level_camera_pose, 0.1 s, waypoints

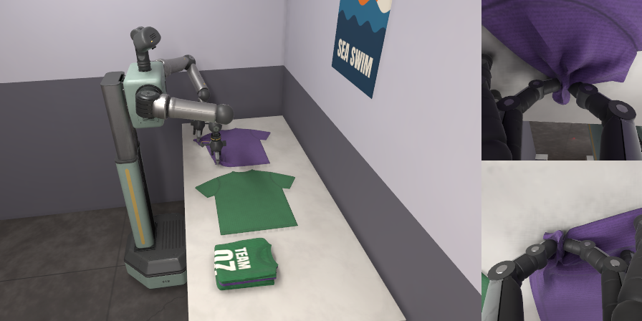R -156 1122 1747, 0 100 0, -15 0 99, 6, tips 0 -14 142, 23 85 142, 0 9 143, -23 81 144. L -299 1123 2019, -13 99 -3, 15 0 -99, 6, tips 0 15 142, 23 -83 143, 0 -8 143, -23 -84 143. Base. Camera 1939, -1 54 84, 100 1 0
R461781687500600500485500599006t500500500i500500500m500500500r500500500 L425781755487599497515500401006t500500500i500500500m500500500r500500500 B500500500

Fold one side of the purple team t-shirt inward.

R461781688500600500485500599001t500503500i500494503m500496499r500497501 L425781755487599498516500401000t500496499i500504501m500503499r500495496
